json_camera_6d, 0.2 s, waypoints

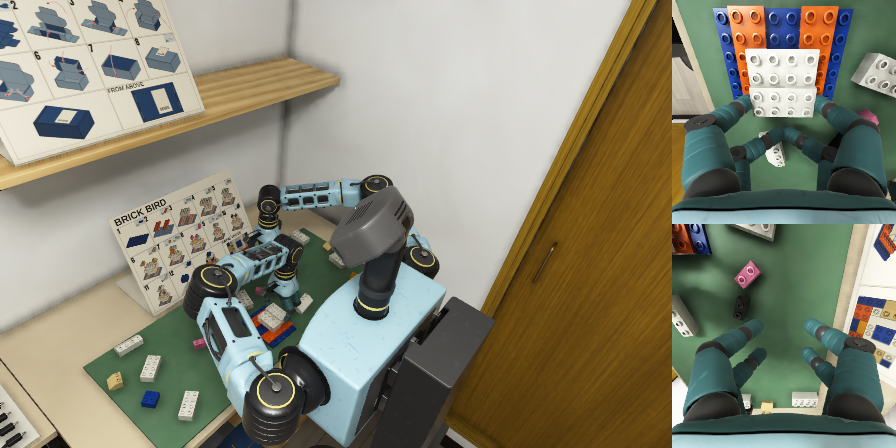R -220 106 1387, -14 79 59, -77 -46 44, 41, tips 18 -29 131, 19 28 131, -19 28 131, -19 -29 131. L -159 244 1287, -14 80 58, -77 -45 44, 56, tips 19 35 131, 19 -38 131, -19 -5 124, -19 6 124. Base. Camera 1027, 14 -79 -59
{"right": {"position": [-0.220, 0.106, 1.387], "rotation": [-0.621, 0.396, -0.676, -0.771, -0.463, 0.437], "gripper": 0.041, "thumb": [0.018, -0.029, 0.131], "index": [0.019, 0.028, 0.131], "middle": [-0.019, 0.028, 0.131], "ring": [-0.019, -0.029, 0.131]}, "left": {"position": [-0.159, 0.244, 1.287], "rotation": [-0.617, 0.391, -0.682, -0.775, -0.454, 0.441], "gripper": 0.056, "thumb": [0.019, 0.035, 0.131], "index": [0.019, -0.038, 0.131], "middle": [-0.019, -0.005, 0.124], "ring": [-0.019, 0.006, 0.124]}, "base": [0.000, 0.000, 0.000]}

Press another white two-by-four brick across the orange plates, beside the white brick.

{"right": {"position": [-0.220, 0.106, 1.387], "rotation": [-0.621, 0.397, -0.676, -0.771, -0.463, 0.438], "gripper": 0.041, "thumb": [0.018, -0.029, 0.132], "index": [0.019, 0.028, 0.131], "middle": [-0.019, 0.029, 0.131], "ring": [-0.019, -0.028, 0.131]}, "left": {"position": [-0.159, 0.248, 1.290], "rotation": [-0.617, 0.391, -0.682, -0.775, -0.454, 0.440], "gripper": 0.042, "thumb": [0.019, 0.004, 0.121], "index": [0.019, 0.010, 0.113], "middle": [-0.019, 0.007, 0.116], "ring": [-0.019, -0.007, 0.117]}, "base": [0.000, 0.000, 0.000]}
